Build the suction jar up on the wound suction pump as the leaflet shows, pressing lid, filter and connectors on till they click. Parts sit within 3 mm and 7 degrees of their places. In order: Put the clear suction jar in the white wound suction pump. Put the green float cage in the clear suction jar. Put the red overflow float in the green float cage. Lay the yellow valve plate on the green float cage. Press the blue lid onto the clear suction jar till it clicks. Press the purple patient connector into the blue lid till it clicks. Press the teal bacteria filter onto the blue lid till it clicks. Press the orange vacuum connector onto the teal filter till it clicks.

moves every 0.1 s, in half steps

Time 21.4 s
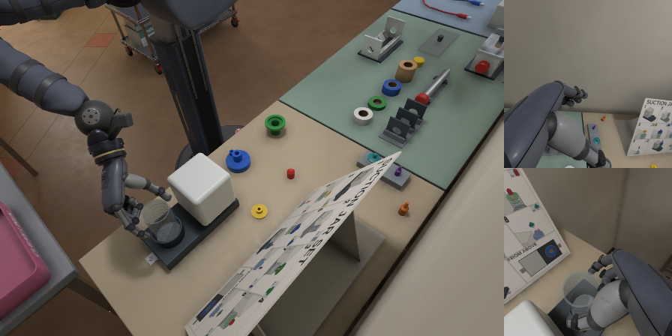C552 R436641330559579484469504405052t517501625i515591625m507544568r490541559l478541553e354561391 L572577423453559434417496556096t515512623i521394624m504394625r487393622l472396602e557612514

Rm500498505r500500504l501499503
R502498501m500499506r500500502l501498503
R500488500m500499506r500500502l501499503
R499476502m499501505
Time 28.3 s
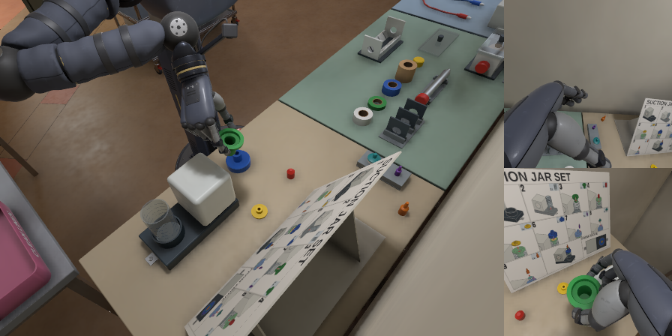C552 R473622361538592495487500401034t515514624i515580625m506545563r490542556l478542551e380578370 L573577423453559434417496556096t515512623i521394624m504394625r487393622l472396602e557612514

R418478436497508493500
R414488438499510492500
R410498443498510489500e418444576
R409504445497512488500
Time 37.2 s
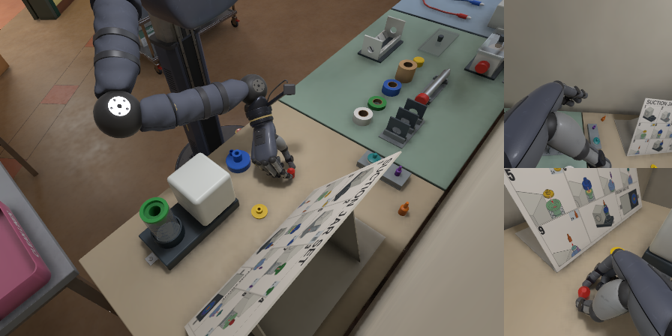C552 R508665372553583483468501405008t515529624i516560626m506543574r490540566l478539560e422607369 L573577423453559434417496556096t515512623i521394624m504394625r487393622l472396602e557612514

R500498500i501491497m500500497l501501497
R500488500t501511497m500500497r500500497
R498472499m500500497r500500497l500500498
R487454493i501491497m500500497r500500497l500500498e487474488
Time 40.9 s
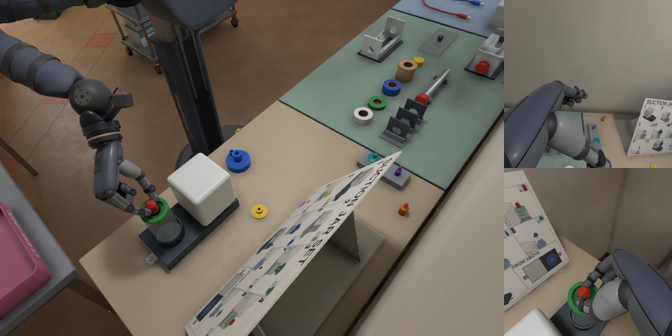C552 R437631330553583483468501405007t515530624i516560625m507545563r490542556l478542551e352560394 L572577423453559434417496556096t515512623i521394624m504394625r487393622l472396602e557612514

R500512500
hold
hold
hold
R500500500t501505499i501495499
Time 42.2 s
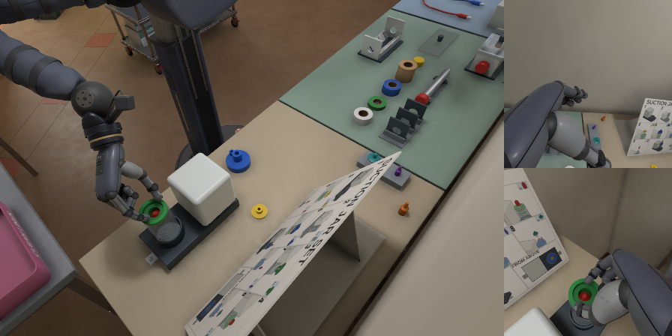C552 R437632330553583483468501405021t515522624i515571625m507544567r490541560l478540555e352561393 L573577423453559434417496556096t515512623i521394624m504394625r487393622l472396602e557612514

Rt499497500i500506500m500499507
Rt500499500r500500502
Rm500501503r500500502l500500502
R499494502t500501500
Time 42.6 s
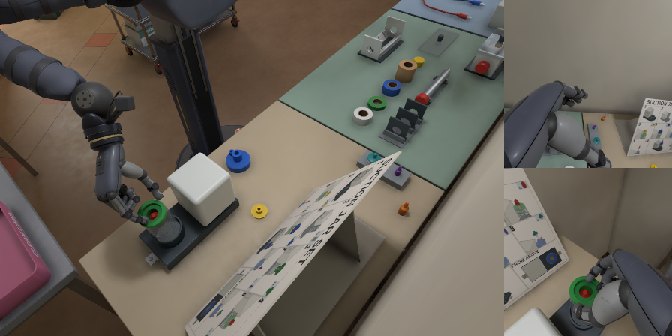C552 R437632330553583483468501405024t515520624i515575625m507544574r491540563l479539559e353561393 L572577423453559434417496556096t515512623i521394624m504394625r487393622l472396602e557612514

R496482502i500501500r500500502
R502474501502500501500i500499500r500500502
R514474501502500504500i500498500
R537480500505500511500i500498500
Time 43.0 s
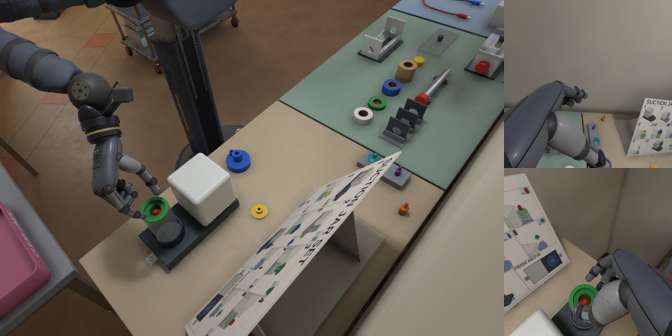C552 R438627330551585484467501406023t515521624i515574625m507544574r491540565l479539559e352560394 L572577423453559434417496556096t515512623i521394624m504394625r487393622l472396602e557612514

R562490496506500519500i500498500
R586500493507500525500
R605508494509502529500
R614518498511502533500
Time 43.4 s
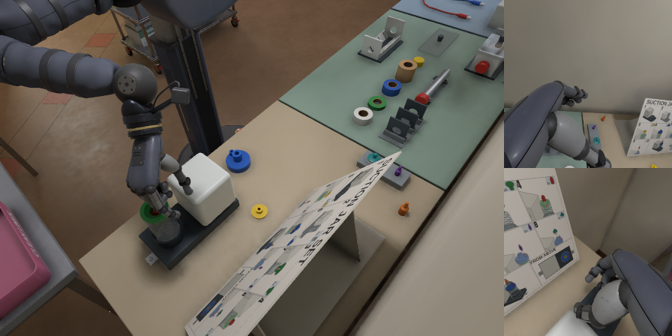C552 R457628329534593489467501406022t515521624i515573625m507544574r491540565l479539559e367570378 L572577423453559434417496556096t515512623i521394624m504394625r487393622l472396602e557612514

R614530503512500535500
R607544513512498535500e646560437
R597556523510496534500e642548457
R585568532510496534500
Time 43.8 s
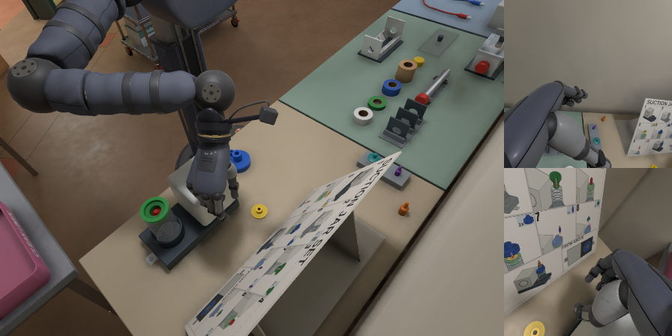C552 R477639333509600498468501405022t515521624i515573625m507544574r491540565l479539559e397583364 L573577423453559434417496556096t515512623i521394624m504394625r487393622l472396602e557612514

R575578539510496534500
R565578544508498530500
R551572546507500525500
R534558539506502519500
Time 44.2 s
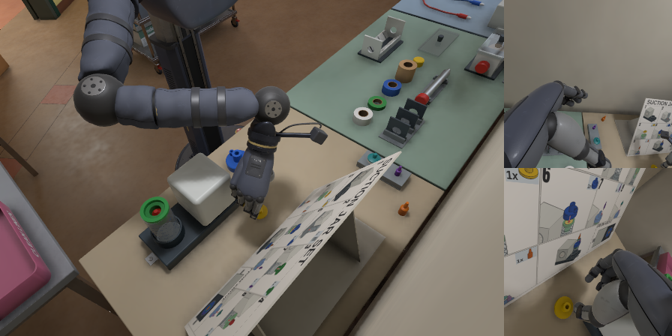C552 R489655342488599504469500405022t515521624i515573625m507544574r491540565l479539559e421593364 L573577423453559434417496556096t515512623i521394624m504394625r487393622l472396602e557612514

R519540528503502512500
R510520517501500506500
hold
hold
hold
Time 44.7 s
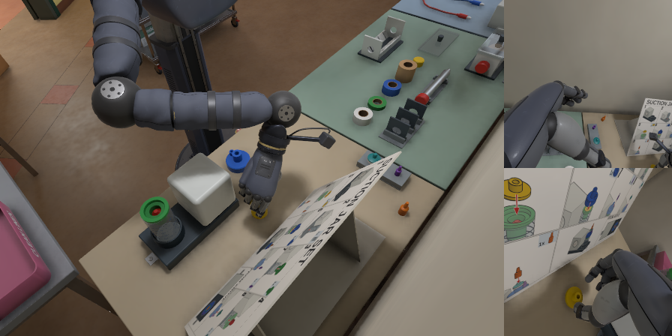C552 R491658345483598505468500405022t515521624i515573625m507544574r491540565l479539559e427596365 L572577423453559434417496556096t515512623i521394624m504394625r487393622l472396602e557612514

R497510500t500501500i500498500
R493520503t500506499i500494499m500500498r500500499l500500499
R488528503t500501500i500499500m499500500r500500501l500500501e494506501
R488528503t500505499i500495499m500500499r500500499l500500499e493504500
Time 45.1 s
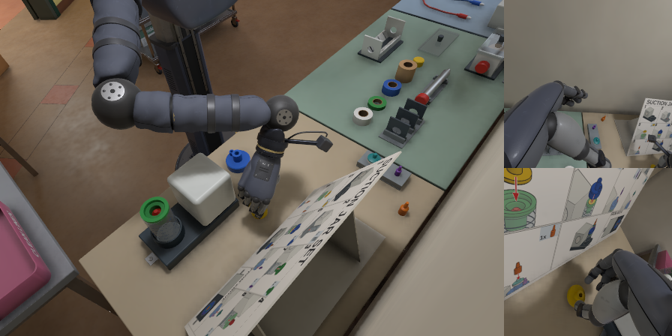C552 R490662345483598505468500405017t515524624i515569625m506544573r491540565l479539559e427597365 L573577423453559434417496556096t515512623i521394624m504394625r487393622l472396602e557612514

R490524503t500499501i500502501m500500501r500500501l500500501
R493518503
R496510502
hold
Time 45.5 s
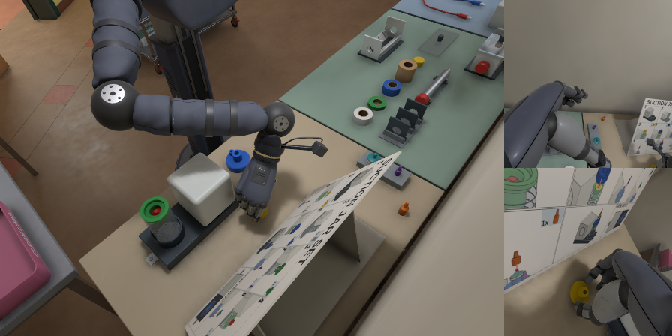C552 R488666346484599505468500405019t515523625i515571626m507544574r491540566l478539560e426599366 L573577423453559434417496556096t515512623i521394624m504394625r487393622l472396602e557613514

hold
hold
Rt500506500i500493500
hold
Rt500506500i500493500
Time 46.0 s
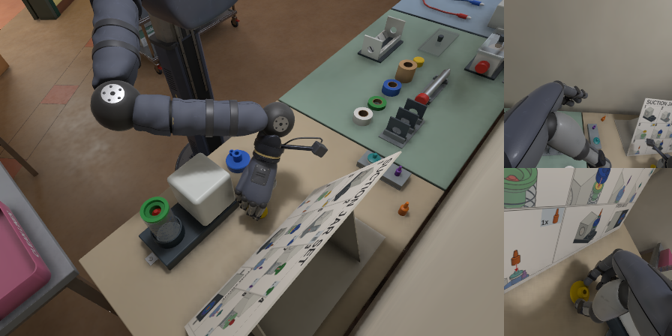C552 R488666346484599505468500405012t515528625i515566626m507544574r491540566l478539560e426599366 L573577423453559434417496556096t515512623i521394624m504394625r487393622l472396602e557613514

Rt500505500i501492500
Rt500502500i501493500
Ri500496499
Rt500506498i500493497m500500499r500500499l500500499
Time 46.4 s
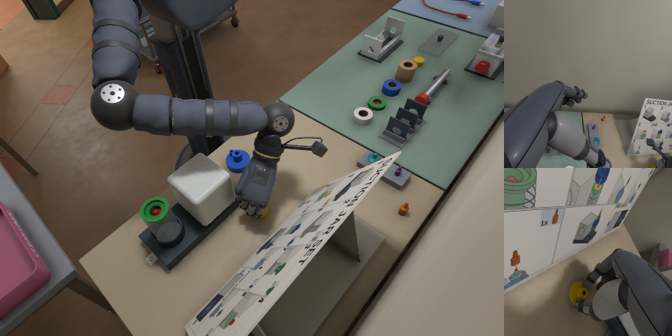C552 R488666346484599505468500405010t515528625i515562626m507544574r491540566l478539560e426599366 L572577423453559434417496556096t515512623i521394624m504394625r487393622l472396602e557613514

Rt501511497i502489496m500500497r500500497l501500497
R500494500t501513496
R500482500m500500497r500500497l501501497
R496464492m500500497r499500497l501500497
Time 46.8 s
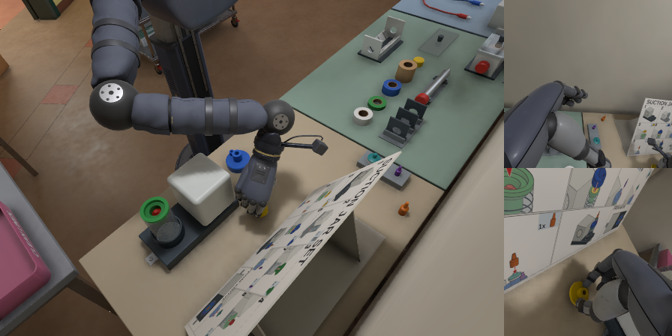C552 R488664346484599505469500405010t514528625i516562626m507544571r491540562l479540556e425598365 L573577423453559434417496556096t515512623i521394624m504394625r487393622l472396602e557613514

R491444479501494498500i501488496m500500497
R483428466500490497500m500500497r500500497l500500498
R473416456499488494500
R459414454497488493500m500500497r500501497l500500498e437450489
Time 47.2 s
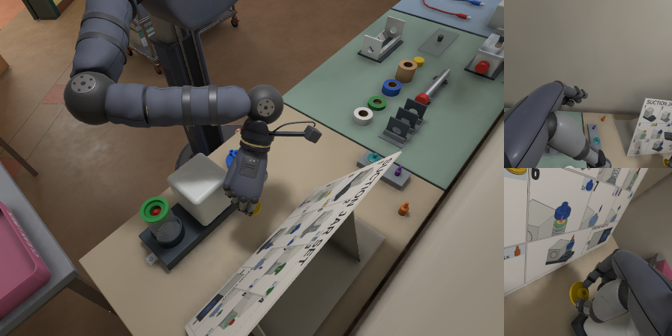C552 R484648338486599504475500403010t514528625i515562626m507544568r490540559l479540554e418591363 L573577423453559434417496556096t515512623i521394624m504394625r487393622l472396602e557613514

R450414457499490492500e426448494
R442418464499494492500m500500497r500501498l500501498
R435422471497496493500
R430434477m500501497r500501499
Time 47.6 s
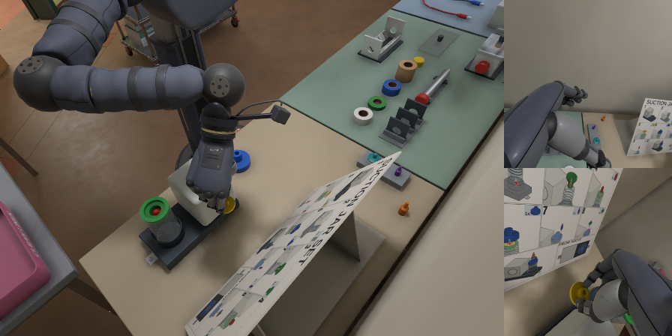C552 R471631330491600501480500402010t514528625i515562626m507544564r490541557l479541552e402582363 L573577423453559434417496556096t515512623i521394624m504394625r487393622l472396602e557612514

R426452486500502500500
R421472493502506501500r499501499l500501499
R415490498502508504500
R413502501503510507500
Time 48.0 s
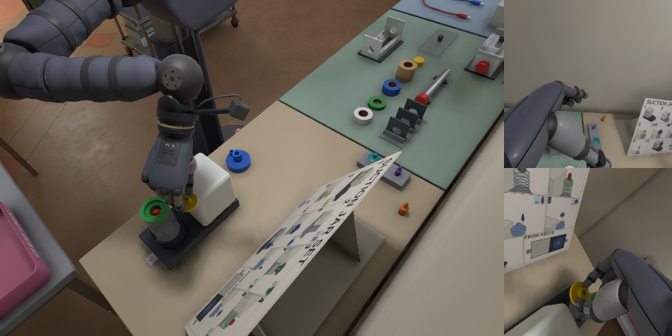C552 R454626329490599503476500403011t514528625i515562626m507545562r490542556l478542551e387577367 L573577423453559434417496556096t515512623i521394624m504394625r487393622l472396602e557612514

R414506503503512510500
R430506501502512511500
R454504502501510508500
R476504500
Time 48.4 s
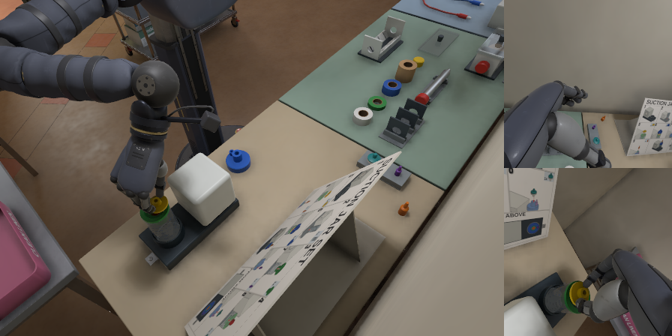C552 R441627329484599505468500405011t514528625i515562626m507545562r490542556l478542551e378574371 L572577423453559434417496556096t515512623i521394624m504394625r487393622l472396602e557612514

R491502499500502503500
hold
hold
R493500503501500498500
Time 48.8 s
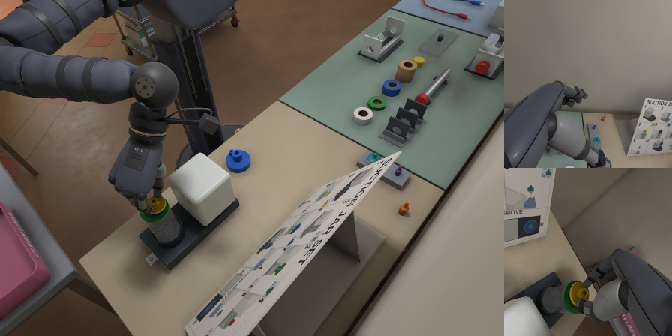C552 R440627329484599505468500405011t514528625i515562626m507545562r490542556l478542551e377574371 L573577423453559434417496556096t515512623i521394624m504394625r487393622l472396602e557612514

R488502503502500497500
R489510502502500497500
R494518501
R497520500
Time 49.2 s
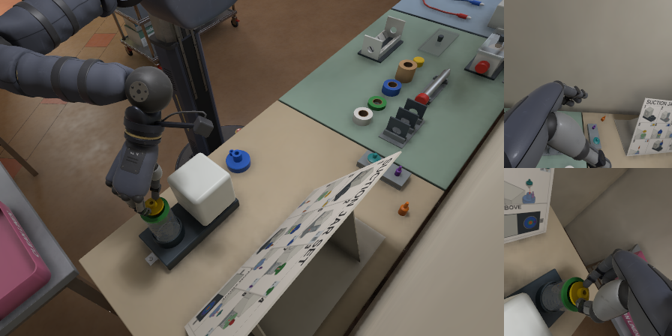C552 R438630330485599507468502405011t514528625i515562626m507545562r490542556l478542551e375574372 L572577423453559434417496556096t515512623i521394624m504394625r487393622l472396602e557612514

R500514500
R500506500
hold
hold
R500500500t501511497i501490497m500500501r500501500
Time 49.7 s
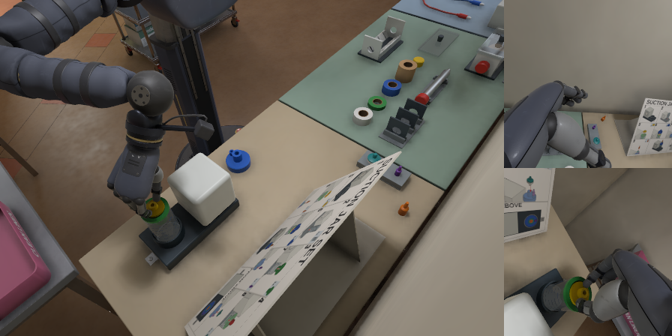C552 R438631330485599506468501405011t514528625i515562626m507545562r490542556l478542551e375574372 L572577423453559434417496556096t515512623i521394624m504394625r487393622l472396602e557612514

Rt501504499i501498499m500498503r500500502l501498502
Rt501496500i500507500m500498506r500499505l500499504
Rt501493500i500510500m499499510r500498509l500498505
Rt500491500i499510500
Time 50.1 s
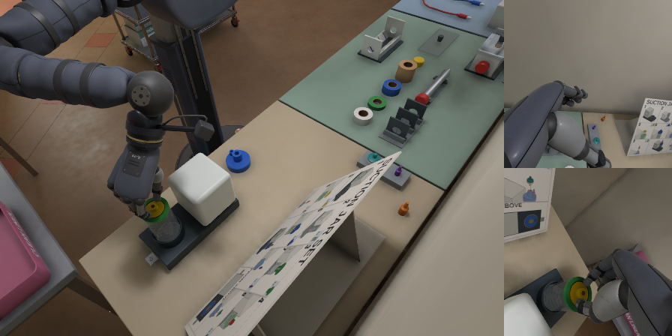C552 R438631330485599506468501405015t515525624i515568626m507543569r490541561l478540555e375574372 L573577423453559434417496556096t515512623i521394624m504394625r487393622l472396602e557612514

Rt500495500l500500502
Rm500500502r500500502l501500502
hold
R500494500l501500502
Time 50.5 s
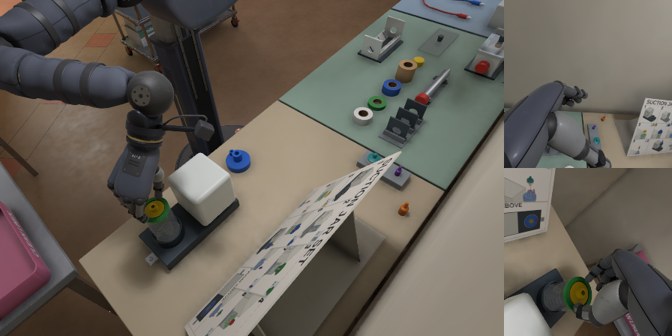C552 R438631330485599506468501405023t515520624i515573626m506543574r490540566l479539558e375574372 L573577423453559434417496556096t515512623i521394624m504394625r487393622l472396602e557612514

R502484501l500500502
R509476509500498497500i500499500
R518474520497494493500
R532478538497490490500
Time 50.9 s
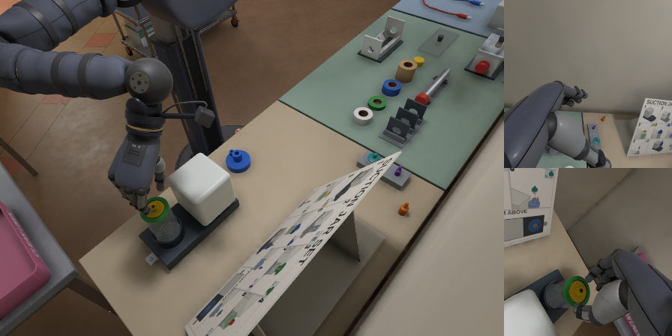C552 R441627332488599505471501404022t515520624i515573626m506543574r490540566l478539560e375573372 L573577423453559434417496556096t515512623i521394624m504394625r487393622l472396602e557612514

R548484557495486487500
R562490572496484482500
R566496579496484482500
R568500583496484482500
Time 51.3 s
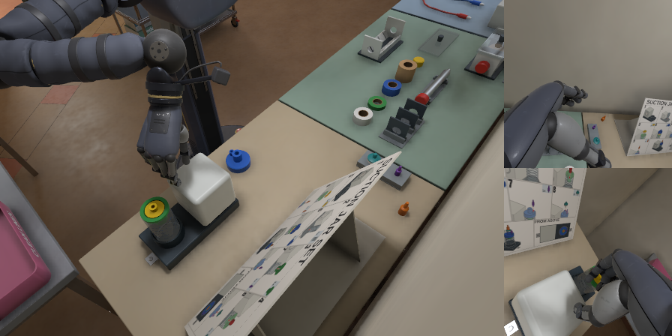C552 R454625348500600500482500402022t515520624i515573626m506543574r490540566l478539560e377574371 L572577423453559434417496556096t515512623i521394624m504394625r487393622l472396602e557612514

R568504583498484482500e533508482
R566510582500486483500
R560514580499488484500
R550528575498492489500
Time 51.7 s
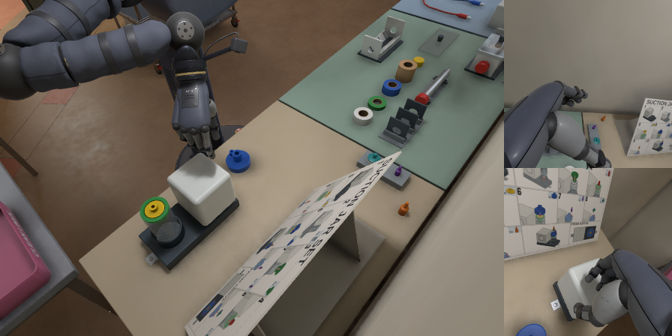C552 R468627365512599499492500400022t515520624i515573626m506543574r490540566l478539560e386577367 L573577423453559434417496556096t515512623i521394624m504394625r487393622l472396602e557612514

R535542565499496492500
R521560557500500493500
R510576554500504493500
R500584552500508493500
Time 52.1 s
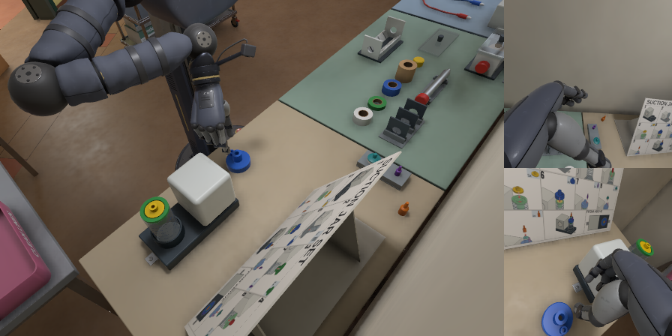C552 R472641377517598499491500400022t515520624i515573626m506543574r490540566l478539560e395586365 L572577423453559434417496556096t515512623i521394624m504394625r487393622l472396602e557612514

R494580550500510493500e528546503
R492564539499508494500e522536504
R492542524500506497500
R495524514
